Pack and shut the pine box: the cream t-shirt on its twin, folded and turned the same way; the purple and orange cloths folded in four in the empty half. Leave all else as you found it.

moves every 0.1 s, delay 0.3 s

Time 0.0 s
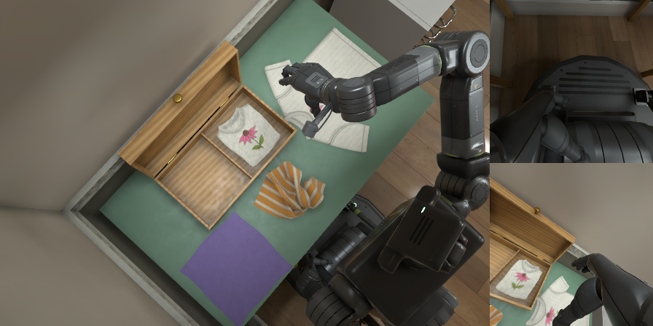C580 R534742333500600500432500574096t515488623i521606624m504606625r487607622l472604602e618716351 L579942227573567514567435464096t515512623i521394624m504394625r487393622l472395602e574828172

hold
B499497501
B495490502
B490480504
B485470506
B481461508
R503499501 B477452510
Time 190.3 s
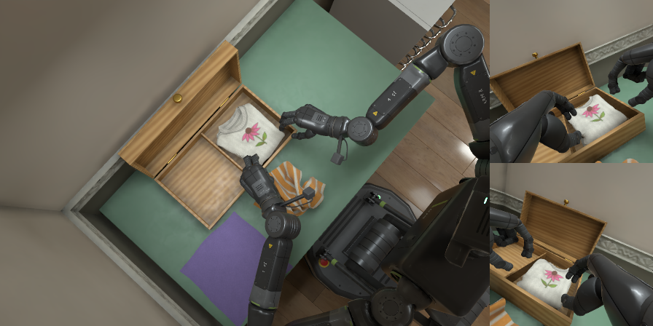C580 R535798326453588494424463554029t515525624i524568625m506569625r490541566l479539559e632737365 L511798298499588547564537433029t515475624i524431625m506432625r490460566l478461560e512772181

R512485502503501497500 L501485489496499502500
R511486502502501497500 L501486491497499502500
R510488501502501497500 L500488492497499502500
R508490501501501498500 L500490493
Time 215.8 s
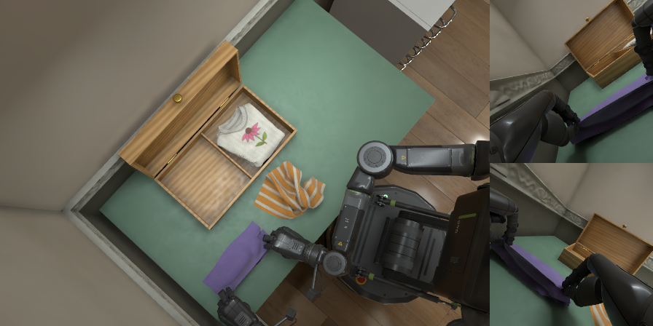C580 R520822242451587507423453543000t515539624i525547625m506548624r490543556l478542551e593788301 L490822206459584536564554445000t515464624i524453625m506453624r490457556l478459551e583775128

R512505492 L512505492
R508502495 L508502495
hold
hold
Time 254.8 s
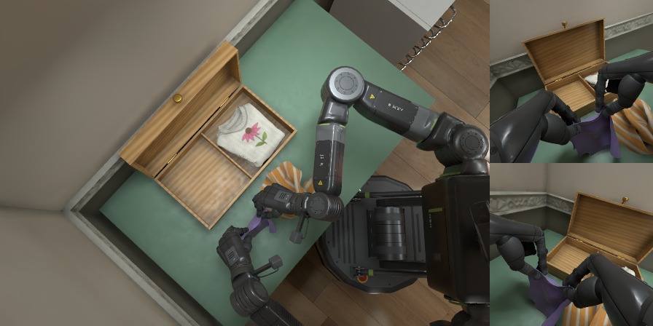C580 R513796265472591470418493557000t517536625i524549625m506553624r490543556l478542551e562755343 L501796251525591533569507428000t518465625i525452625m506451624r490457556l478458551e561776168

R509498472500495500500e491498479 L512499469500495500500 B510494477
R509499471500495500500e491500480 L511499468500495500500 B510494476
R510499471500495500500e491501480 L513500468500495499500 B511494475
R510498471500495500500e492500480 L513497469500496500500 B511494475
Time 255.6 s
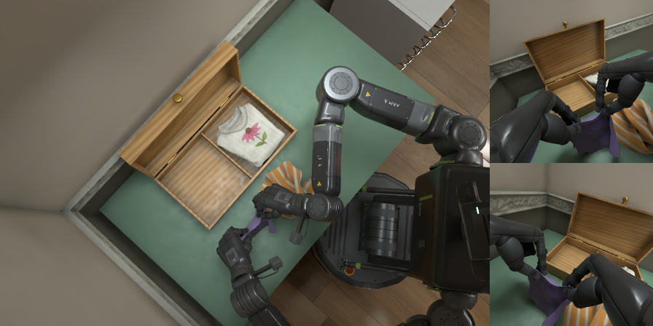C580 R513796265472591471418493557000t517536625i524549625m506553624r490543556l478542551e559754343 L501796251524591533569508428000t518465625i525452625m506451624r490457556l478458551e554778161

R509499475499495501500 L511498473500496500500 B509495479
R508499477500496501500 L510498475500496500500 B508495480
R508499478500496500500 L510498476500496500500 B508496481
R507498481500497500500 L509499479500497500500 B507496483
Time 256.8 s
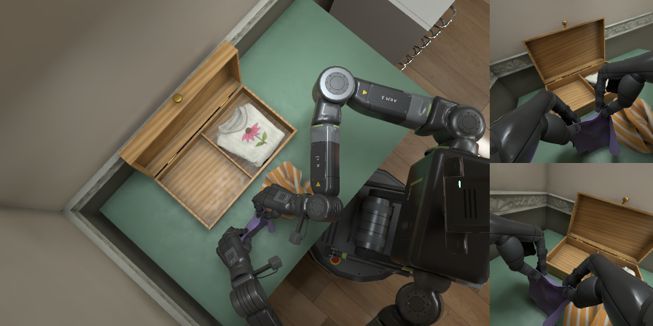C580 R513796265471591471419493558000t517536625i524549625m506553624r490543556l478542551e557755343 L501796251525591532569507428000t518465625i525452625m506451624r490457556l478458551e549776156

hold
hold
hold
hold
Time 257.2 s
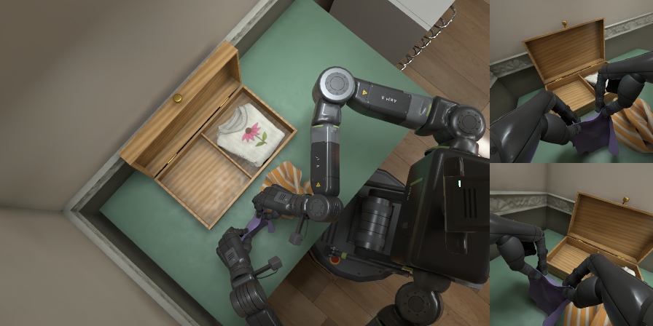C580 R513796265472591471418493557000t517536625i524549625m506553624r490543556l478542551e557755343 L501796251525591533569507428000t518465625i525452625m506451624r490457556l478458551e549776156

hold
hold
hold
hold
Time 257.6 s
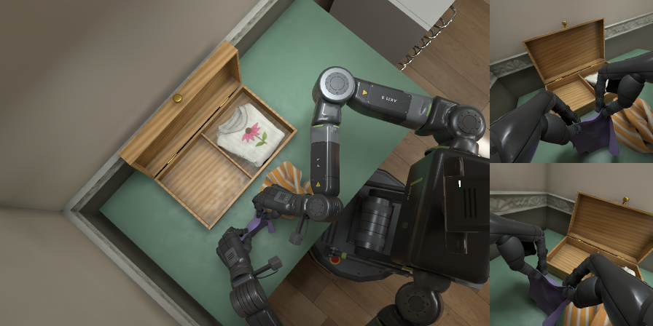C580 R513796265472591471418493557000t517536625i524549625m506553624r490543556l478542551e557755343 L501796251525591532569507428000t518465625i525452625m506451624r490457556l478458551e549776156

hold
hold
hold
R497499505 L497499505
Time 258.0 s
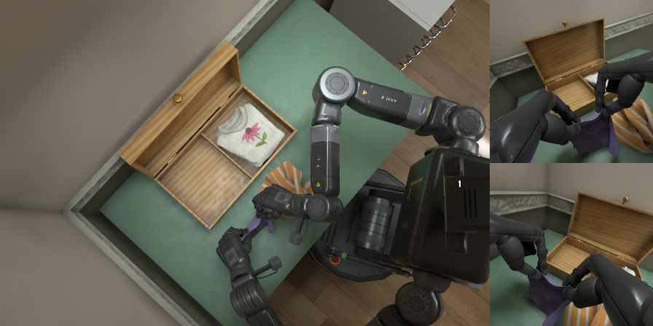C580 R513796265472591471418493557000t517536625i524549625m506553624r490543556l478542551e557755343 L501796251525591532569507428000t518465625i525452625m506451624r490457556l478458551e549776156

R493500509 L493500509
R490501512 L491501512
R490501513499500500500 L490501512
R490501513 L490500512499500500500
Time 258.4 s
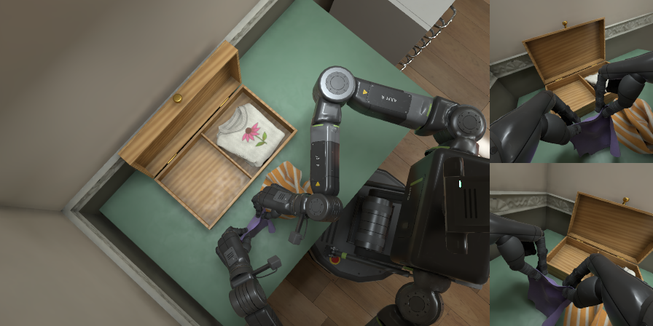C580 R512796266472591471419493558000t517536625i524549625m506553624r490543556l478542551e558755344 L499796252525591533569507428000t518465625i525452625m506451624r490457556l478458551e547776158

R489500513 L489500513
R488501514 L488501514
R488501515500500499500 L488502514500500499500
R488502515499500499500e504500509 L487503514
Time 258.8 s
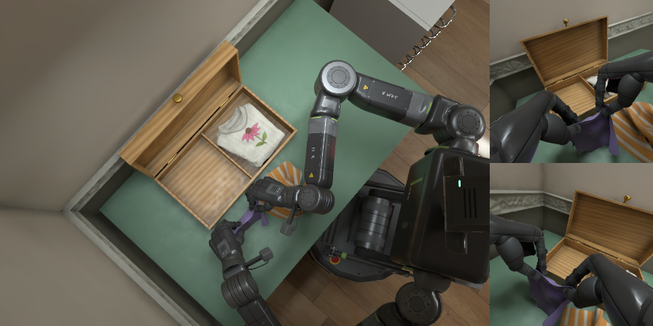C580 R507797271472591470418494558000t517536625i524549625m506553624r490543556l478542551e559756348 L495797257525591532569506428000t518465625i525452625m506451624r490457556l478458551e543777163

R488503514e504500509 L487504514
R487506514e504502509 L487506514499500500500
R487509513 L488508513
R487510514500500499500 L487509513
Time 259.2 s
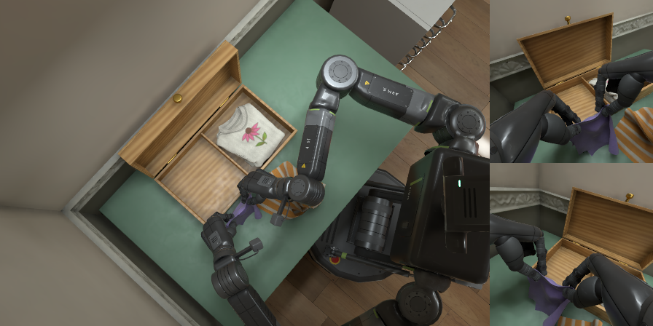C580 R501799277473591469418495558000t517536625i524549625m506553624r490543556l478542551e561757352 L489799262527591532569505428000t518465625i525452625m506451624r490457556l478458551e539779170

R487509513499500499500 L486509513
R487509514 L486509514499499500500
R487510514 L487510514
R487511514 L488510513499500500500
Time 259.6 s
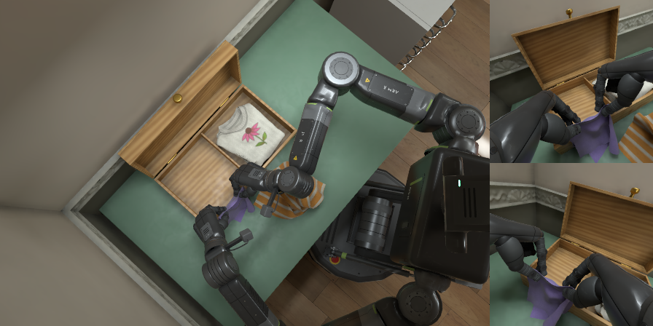C580 R496803282474591469418496557000t516536625i524549625m506553624r490543556l478542551e562759354 L483803267527591531569504428000t518465625i525452625m506451624r490457556l478458551e535780177

R487512513499500499500 L487511512499500500500
R488512513 L487512512499500499500
R488512513499500499500e501504502 L488513513499500499500
R488512513499500499500 L488513513499500499500
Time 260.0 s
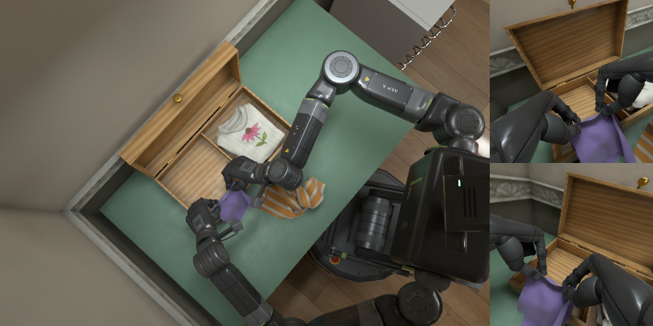C580 R490808287474591468418497558000t517536625i524549625m506553624r490543556l478542551e563762356 L477807272528591530569503428000t518465625i525452625m506451624r490457556l478458551e533781184

R488512513499500499500 L488512512498500500500
R488512512499500499500 L488511512
R488511512 L488511512499500500500
R488510512499500499500 L488510512499500499500
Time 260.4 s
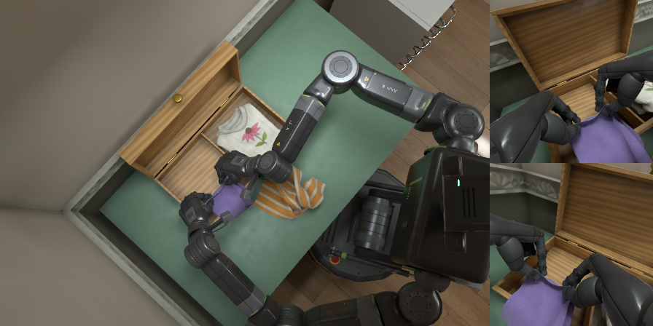C580 R484813291476591467418499557000t517536625i524549625m506553624r490543556l478542551e564764357 L472813277529591529569501428000t518465625i525452625m506451624r490457556l478458551e530782193

R488509512 L488509512
R488509513 L488508512
R489508512500500500500 L488508512
R488506512 L488506512499499500500
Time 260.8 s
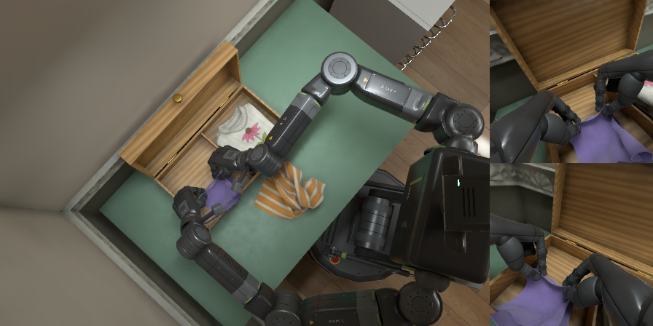C580 R479818296478591466418502557000t516536625i524549625m506553624r490543556l478542551e564767357 L467818282531591527569499427000t518465625i525452625m506451624r490457556l478458551e528782202

R488504512499501499500e498499496 L488504512
R489503512 L488502512499500500500
R489502511 L488502511
R490502510 L488502510499500500500
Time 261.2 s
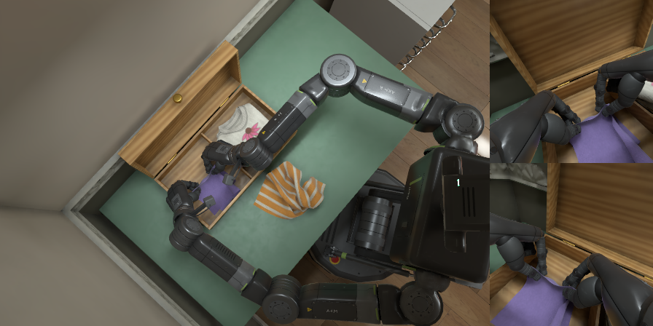C580 R474821301478591465418502558000t516536625i524549625m506553624r490543556l478542551e564768356 L461821286531591527569498428000t518465625i525452625m506451624r490457556l478458551e527780212

R491502510500500500500 L491503508
R495502507t501522492i496489496m500495498 L497504505
Rt501525490i495487495m500493497
R500499500500500500500t502529488i494486494m500491496 L503503499
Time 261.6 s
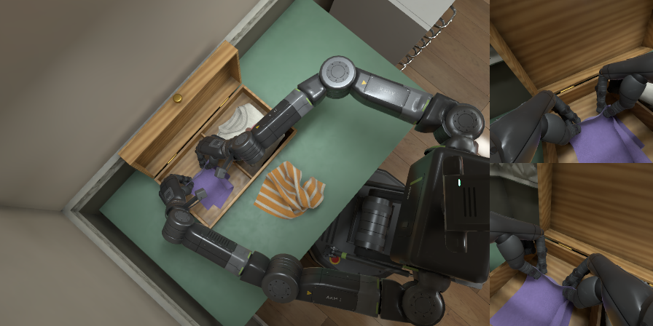C580 R469822305479591465418503558000t517536625i524549625m506553624r490543556l478542551e563768355 L456821291531592526569497428000t518465625i525452625m506451624r490457556l478458551e527772228

Rt502531485i495483492m499490494
Rt503535483i493483492m499489494
Rt501528489i493488495m499493496r500501499
Rt501521492i496489495m499496498
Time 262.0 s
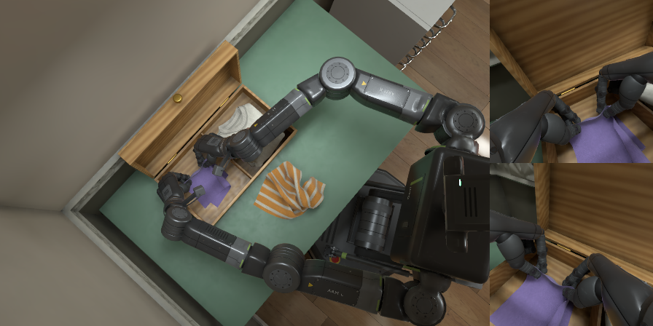C580 R468822305479591465418503558000t517536625i527548625m507552624r490543556l478542551e563769355 L455822291530592526569498428000t518465625i525452625m506451624r490457556l479459550e527771230

Rt501520493i496490496
hold
hold
hold
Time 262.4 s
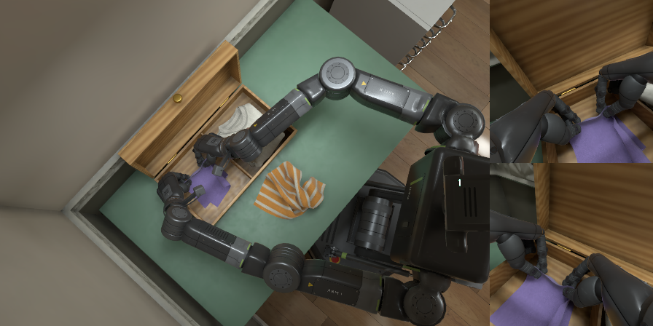C580 R468822305479591465418503558000t516537625i525550626m507552624r490544555l478542551e563769355 L455822291530592526570498428000t518465625i525452625m506451624r490457556l479459550e527771230

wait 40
R500501501 L503504499e503491516
R499503502501500501500 L502506500502500499500e504490520
R499504503502500502500t501521492i496488495 L503508501502500500500e502497511
R499504503502500502500t502525490i495486494m499493496 L504509500502501500500e500508496
R499502502t502528487i495485493m499491495 Le499510494
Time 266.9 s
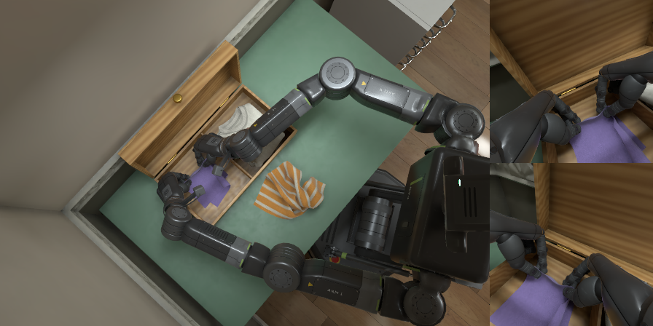C580 R468823305479591465418503558000t516537625i524550626m507552624r490544555l478542551e563769354 L455822291529592526569498428000t518465625i525452625m506451624r490457556l479459550e528768235

Rt503531485i495482492m499490494
Rt505534483i497480491m498488494
Rt505537480i496478489m498487493
L506508497
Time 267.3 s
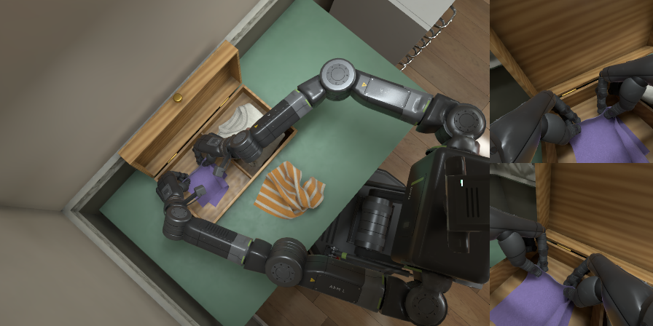C580 R467824306477591466418500558000t514538625i520551626m507552623r490544555l478542551e563770354 L454822292527592527569501428000t518465625i525452625m506451624r490457556l479459549e528769234

Ri493480490
hold
hold
R500499501 Li492518491l500499501
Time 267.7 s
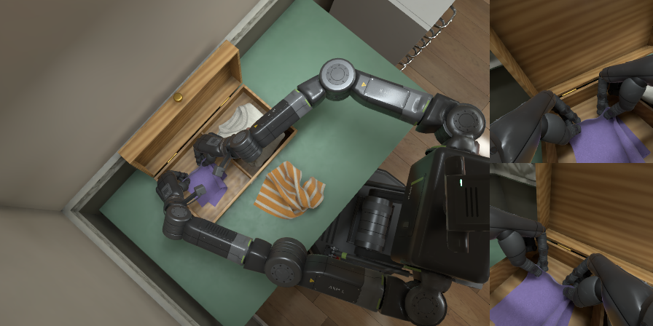C580 R467824306477591467418500558000t516538625i524550626m502551623r490544555l478542551e563770354 L454822293526593527569501428000t518465625i525452625m506451624r490457556l479459549e528769234

Rt503529486i495486493m503492495r500499501l500499501 Lt501468485i495512494m499509494r500501501l500500501
Rt500509495i499501498m503504499r500499504l501497503 Lt498488495i498497499m500495499r500500504l500501505
Rt499491499i500514500m503515501r500496507l501498507 Lt497507499i499485501m502483501r500503507l500502508
Rt499487500i500516500m501516502r500498505l501499507 L505508496t496512500i498481501m502481502r500502505l500502508
Rt499484501i499516499m501513502 Lt497515501i499483500m502485502r500501503l499501507
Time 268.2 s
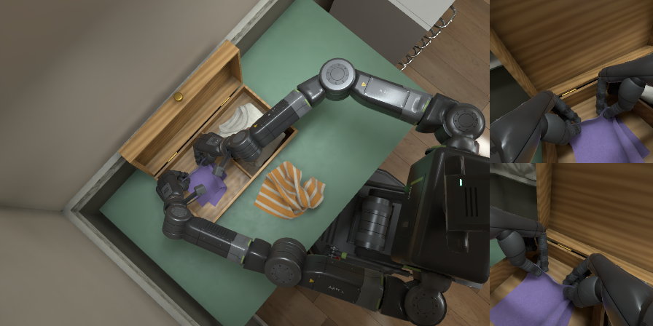C580 R467824306477591467418500558000t516538624i524552626m505553623r490543557l478540552e563770354 L454822293527593527569501427000t519463625i527450625m503450624r490458557l479459550e528770234

Rt499492501i499507500m501505501r500500502 Lt499507500i499492499m501495500r500500502l499499506
Rt500498500m500501500r500500502l500500502 Li499499500r500500502l498499506
Rt500501500i500499500m500499500r500500502l500500502 Li500501500r500500502l498499506
Ri500499500r500500502l500500502 Lr500500502l498499505
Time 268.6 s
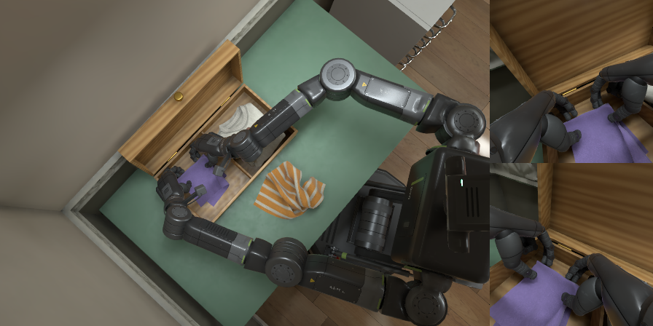C580 R467824306477591467418500558030t515524624i523569625m506569625r490540563l479539558e563770354 L454822293526593527569502428030t515475624i524431625m506430626r490459563l480462556e528769234

Rr500500502
R500500500l501500500 Ll498498504
hold
Rl500500499 Ll498498503
Ll498498502
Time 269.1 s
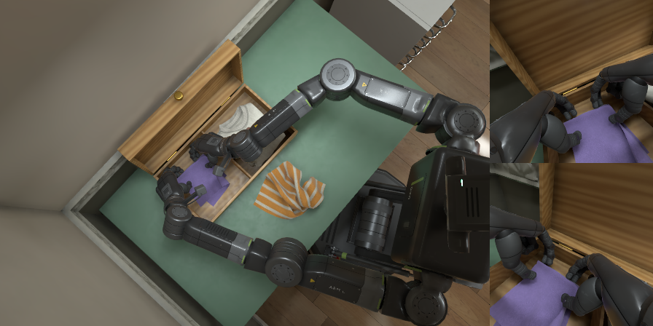C580 R467824306477591467418500558028t515525624i523569625m506568625r490540566l479539561e563770354 L454822293526593527569502428029t515475624i524432625m507431625r490459566l479462560e528769234

hold
R499500500
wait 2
Ll499499501
R500499500
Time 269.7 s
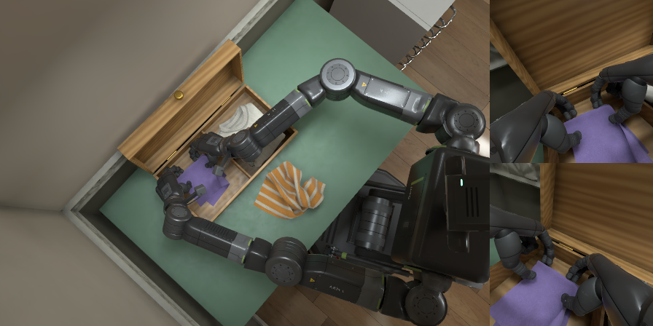C580 R467824307477591467418500558028t515525624i523568625m506568625r490540566l478539560e563770354 L454822293526593527569502428029t515475624i524432625m507431625r490459566l478461561e528769234

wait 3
R499492501501500502500 L503501497503500497500
R498485502503500504500 L501494497504500499500
R501479500503500505500 L503486495505499500500
R507478495503500504500 L508479492505499501500l500501499
R512476492503500503500 L513475489504500501500l501501499e497512456
